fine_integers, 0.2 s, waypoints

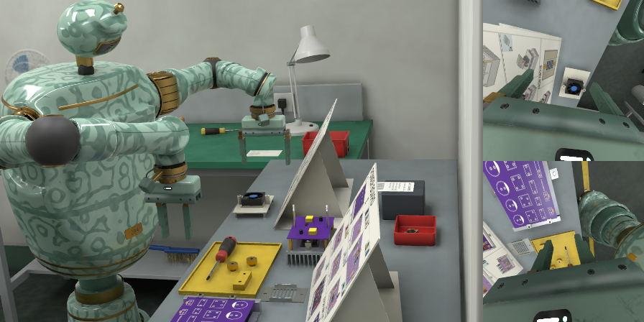R 360 -80 174, -1 -1 -100, -95 -32 1, 42. L 268 417 179, -1 -1 -100, -93 -37 1, 110. Base. Camera 1336 -1172 754, -56 78 -29, 82 56 -8
36042,-8005,17433,25477,-18204,-7,4223,26784,41685,17908,25926,-17542,-62,10989,0,0,0

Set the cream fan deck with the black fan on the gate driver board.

36000,-8035,17472,25483,-18219,91,4223,18588,48004,14672,25862,-17818,-207,10989,4,-21,-2
